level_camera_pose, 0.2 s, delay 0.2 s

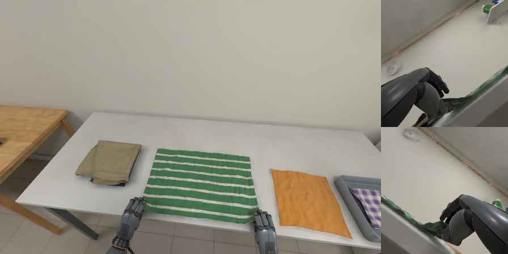R 277 758 252, 4 41 91, 1 -91 41, 18, tips 17 29 124, 25 64 125, 6 64 125, -14 64 121. L -210 757 301, 23 42 88, -13 91 -40, 20, tips 17 -29 123, 25 -65 124, 6 -65 125, -14 -65 121. Base. Head 7 43. Camera 1595, 0 68 73, 100 0 0
R569690313504541591501409541018t500500500i500500500m500500500r500500500 L447689325523542588487591460020t500500500i500500500m500500500r500500500 B500500500 E500500

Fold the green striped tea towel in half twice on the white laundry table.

R569689313504540591501409540036t500491500i501509500m500509500r499509500 L447689326523542588487591460036t500508500i501492500m500492500r499492500
